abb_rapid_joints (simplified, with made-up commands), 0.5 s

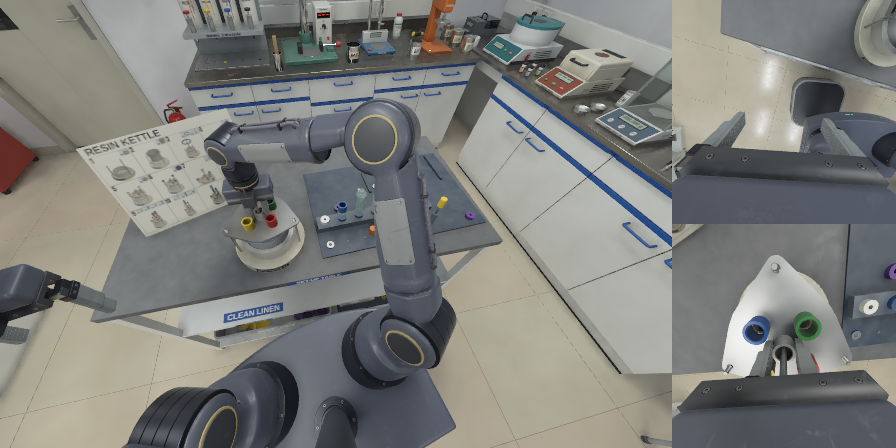R joints -24 44 16 78 -28 74 59, 479 28 158, 1 0 -100, -19 -98 0, 30. L joints -22 -19 -20 106 -26 93 2, 271 341 286, 0 0 -100, 0 -100 0, 110. Torso joints 486. Base. Head -22 55. Camera 39 -26 659, 53 -22 -82, -37 -93 0
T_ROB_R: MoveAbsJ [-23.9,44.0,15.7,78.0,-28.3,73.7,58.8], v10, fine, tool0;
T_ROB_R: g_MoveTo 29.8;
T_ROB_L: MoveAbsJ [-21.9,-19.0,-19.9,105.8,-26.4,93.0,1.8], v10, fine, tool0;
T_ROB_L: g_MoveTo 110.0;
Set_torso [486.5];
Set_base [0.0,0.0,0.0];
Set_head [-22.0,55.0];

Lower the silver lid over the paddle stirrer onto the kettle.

T_ROB_R: MoveAbsJ [-23.8,44.1,15.6,78.3,-28.4,73.3,58.8], v10, fine, tool0;
T_ROB_R: g_MoveTo 41.8;
T_ROB_L: MoveAbsJ [-21.9,-18.9,-19.9,105.7,-26.4,93.0,1.8], v10, fine, tool0;
Set_base [0.1,0.2,0.0];
